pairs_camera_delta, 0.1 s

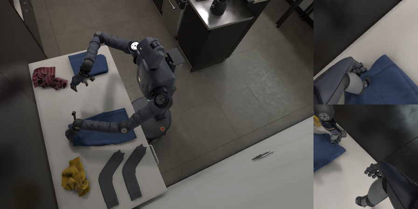R -572 -129 1402, -11 42 90, -83 46 -32, 69, tips 15 4 125, 21 89 125, 4 89 126, -13 90 122, -28 92 108. L -632 229 1428, 1 37 93, 92 -37 14, 0, tips 16 -45 119, 20 -60 124, 5 -61 123, -12 -62 121, -28 -64 109. Base. Camera 2252, 11 -41 -90

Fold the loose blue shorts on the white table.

R: position x=+0 y=+0 z=+0 grip=+1 thumb thumb_x=+0 thumb_y=+1 thumb_z=+0 index index_x=+0 index_y=+0 index_z=+0 middle middle_x=+0 middle_y=+0 middle_z=+0 ring ring_x=+0 ring_y=+0 ring_z=+0 little little_x=+0 little_y=+0 little_z=+0 | L: position x=+3 y=+0 z=+1 rotation rx=+0.4 ry=+1.1 rz=-0.5 grip=-1 thumb thumb_x=+3 thumb_y=-24 thumb_z=-14 index index_x=+0 index_y=+18 index_z=-7 middle middle_x=+0 middle_y=+7 middle_z=-3 ring ring_x=+0 ring_y=+2 ring_z=+0 little little_x=+0 little_y=+3 little_z=+0 | base forward=+0 left=+0 turn_left=+0.0
